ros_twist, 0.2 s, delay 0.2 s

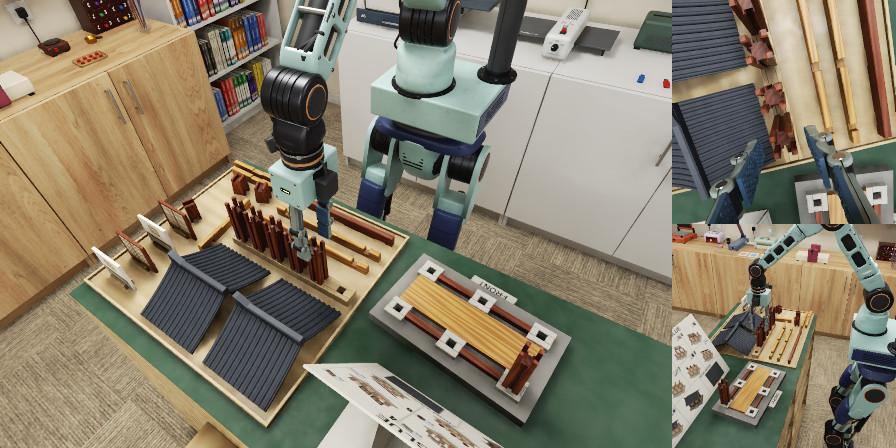R 520 41 145, 0 -1 -100, -100 -1 0, 50. Base. Camera 877 382 691, -54 -43 -72, -58 81 -6

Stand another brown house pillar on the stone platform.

twist: {linear: {x: -0.002, y: 0.000, z: -0.044}, angular: {x: 0.00, y: 0.00, z: 0.00}}
gripper: {position: 0.050}
cmd_vel: {linear: {x: 0.000, y: 0.000}, angular: {z: 0.00}}
